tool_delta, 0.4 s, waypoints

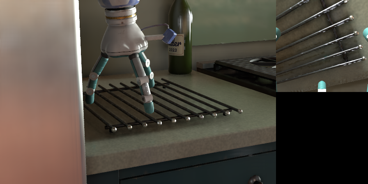R -21 221 910, 8 99 12, -53 14 -83, 142, tips 0 -82 147, 71 41 147, -71 41 147. Camera 283, 0 23 97, 100 2 0

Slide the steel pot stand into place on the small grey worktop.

R504514517500500499500i500500500
